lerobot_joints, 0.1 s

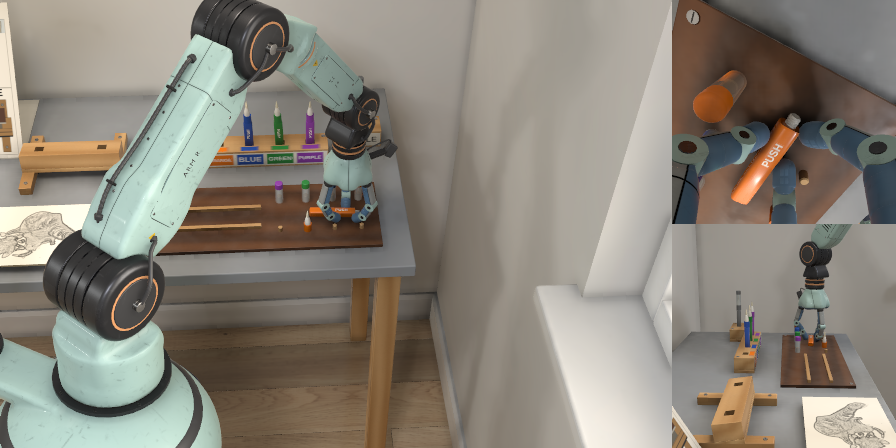R joints 14 37 96 4 38 138, 491 -124 823, 0 1 -100, -91 -42 0, 25, tips 0 -21 147, 18 11 146, -17 10 147. Torso joints 250. Base. Camera -658 -606 2015, 65 29 -70, 41 -91 1
{"j1.pos": 13.7, "j2.pos": 37.5, "j3.pos": 96.0, "j4.pos": 4.4, "j5.pos": 38.1, "j6.pos": 138.0, "grip.pos": 18, "thumb_x.pos": 0.0, "thumb_y.pos": -20.7, "thumb_z.pos": 146.5, "index_x.pos": 18.2, "index_y.pos": 10.6, "index_z.pos": 146.2, "middle_x.pos": -17.5, "middle_y.pos": 10.3, "middle_z.pos": 146.6, "t1.pos": 249.5, "forward.pos": 0.0, "left.pos": 0.0, "turn_left.pos": 0.0}

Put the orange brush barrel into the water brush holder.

{"j1.pos": 13.7, "j2.pos": 37.6, "j3.pos": 95.9, "j4.pos": 4.5, "j5.pos": 38.1, "j6.pos": 137.9, "grip.pos": 5, "thumb_x.pos": 0.0, "thumb_y.pos": -15.3, "thumb_z.pos": 144.8, "index_x.pos": 13.2, "index_y.pos": 7.8, "index_z.pos": 144.5, "middle_x.pos": -12.8, "middle_y.pos": 7.4, "middle_z.pos": 144.8, "t1.pos": 249.5, "forward.pos": 0.0, "left.pos": 0.0, "turn_left.pos": 0.0}
